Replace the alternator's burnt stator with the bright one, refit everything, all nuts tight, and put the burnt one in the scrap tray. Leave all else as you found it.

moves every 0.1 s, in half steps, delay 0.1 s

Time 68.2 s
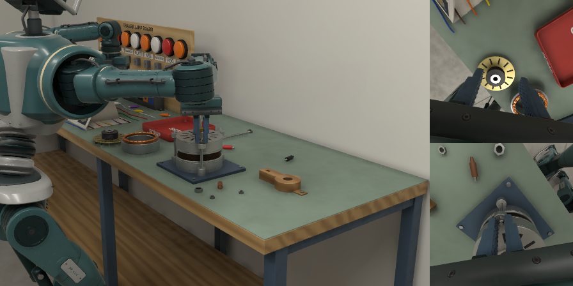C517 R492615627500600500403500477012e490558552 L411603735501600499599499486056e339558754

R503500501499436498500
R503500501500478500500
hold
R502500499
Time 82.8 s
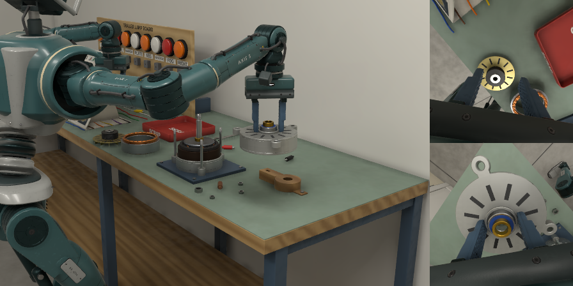C517 R534594573501600500400501498049e476560531 L411603735501600499599499486056e339558754

R504582494
R500590500
R498592501
R498586501
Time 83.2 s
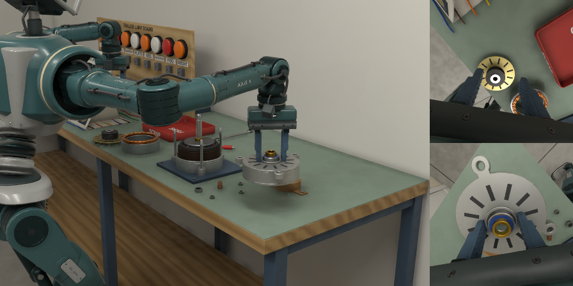C517 R535612571501600500400501498049e473563529 L411603735501600499599499486056e339558754

R498570501
R500550500
R500532500
R498518501
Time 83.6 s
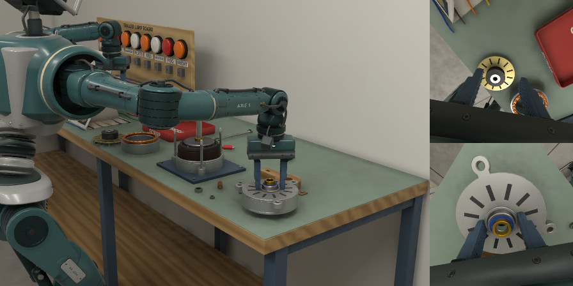C517 R535629571501600499400501498049e474565529 L411603735501600499599499486056e339558754

R498506501
hold
R500500500
hold
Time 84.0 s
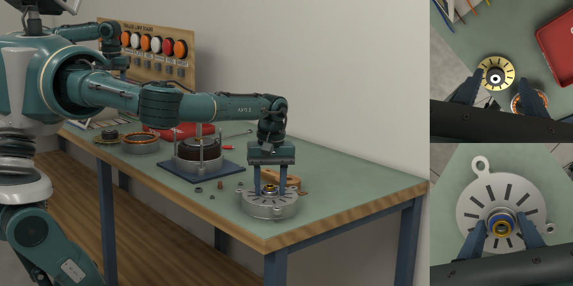C517 R535632571501600499400501498049e474565529 L411603735501600499599499486056e339558754

R500504500500500500517
hold
hold
hold
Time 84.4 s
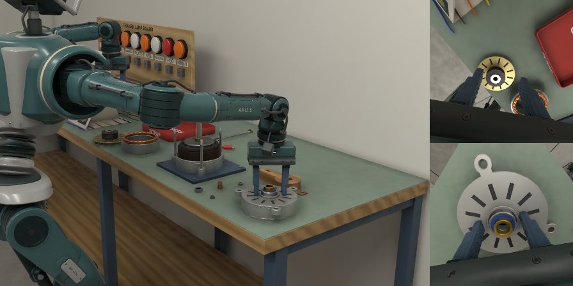C517 R535632572500600499400500497061e475565530 L411603735501600499599499486056e339558754

R499500498 L503500496
R499482498 L517500485500498500500
R500456500501502497490 L536500469500496500500
R497432504 L556500451500496500500
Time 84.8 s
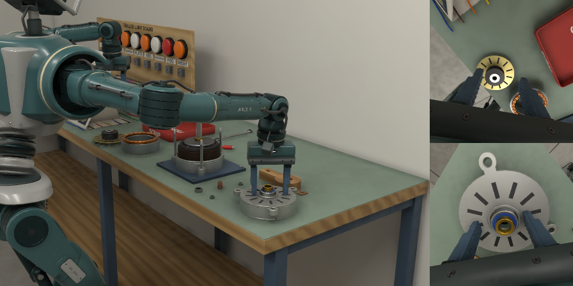C517 R535630571500600499400500498066e474565529 L412603734501600499599499487056e341558754

R494418505500500500500 L570502438500496500500
R488420515 L576502433500496500500
R480430526 L578502429500496500500e603482486
R470446538 L578502429499496498500
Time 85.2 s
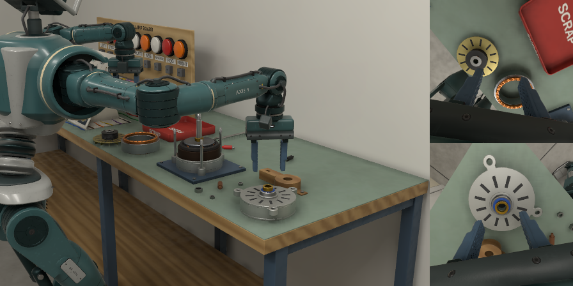C517 R533614573501600500400501498056e473564529 L426603722500600500599500490056e360556754

R462460548 L578502429499496498500
R454474559 L578502429499496498500
R446486570 L578502432500496500500
R440496577 L578500432500496500500e589492450
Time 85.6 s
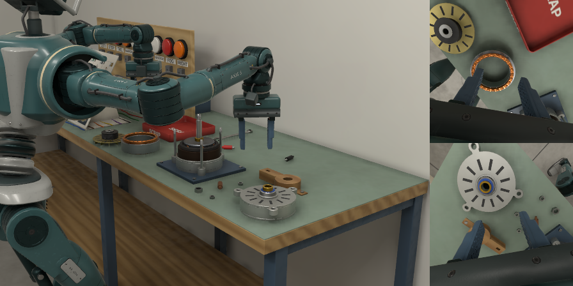C517 R525605584501600499400501498056e475563530 L444604707500600500600500493056e383554748

R437500579 L578500429499496498500e584490444
R437502579 L578502429499496498500e578496441
R436500582 L577502430499496498500e578496432
R436500582e531482545 L578502432499496498500
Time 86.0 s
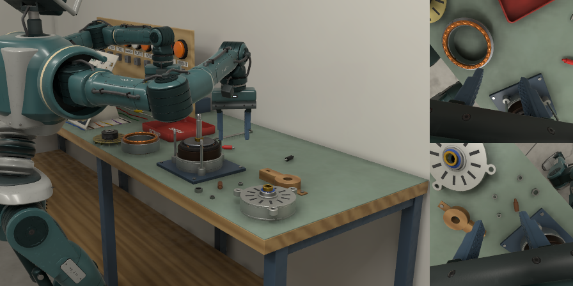C517 R514604599502600499400502498056e479562535 L459604694500600500600500496056e402552736

R435500580e533484548 L578502432499496498500
R437500579501500502500e535488556 L578502432500496500500
R441506574 L574506434500496500500
R454524559 L561522447499496498500
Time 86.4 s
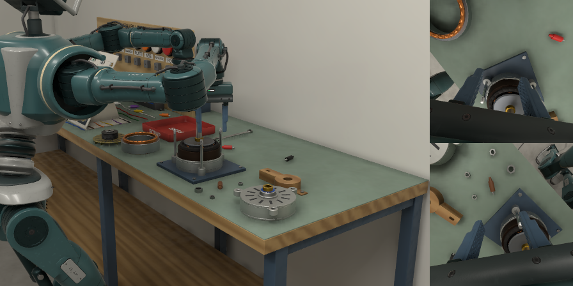C517 R499604616502600499400502498056e487559546 L477604678500600499600500499056e417552718

R469546540 L545540464
R484572522 L526568480
R496588509 L510588493
R501584502 L503586501e503540501
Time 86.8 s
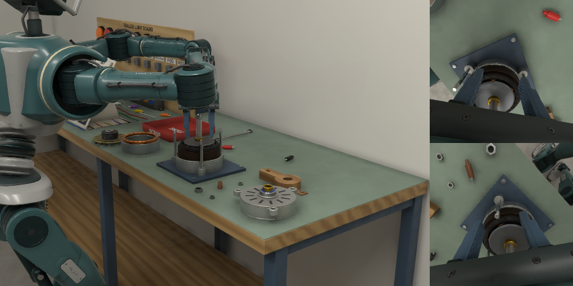C517 R490614628501600499400501498056e491561554 L489613668500600499600500502056e425558705

R501568502 L500572500
R500542509 L499544489
R498518519 L502520481
R499504525e511492526 L502506477
